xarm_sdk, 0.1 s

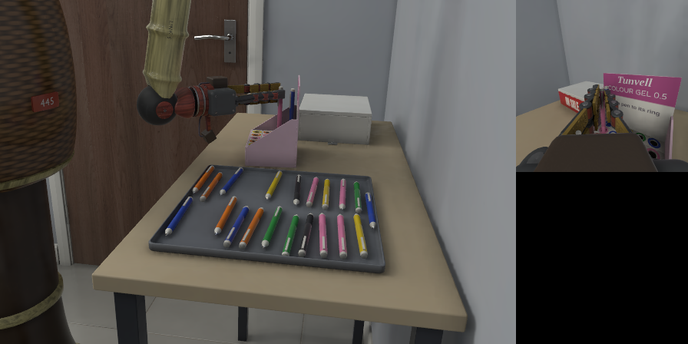R 498 386 136, 60 80 0, 80 -60 0, 9. Base. Camera 893 -656 347, -36 87 -34, 92 39 2
arm.set_servo_cartesian([497.8, 385.5, 135.7, -23.3, -89.7, -103.4])
arm.set_gripper_position(60)
base.move(0.0, 0.0, 0.0)

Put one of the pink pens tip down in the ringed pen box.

arm.set_servo_cartesian([498.7, 386.7, 132.8, -180.8, -89.0, 54.1])
arm.set_gripper_position(3)
base.move(-0.2, 0.1, 0.0)
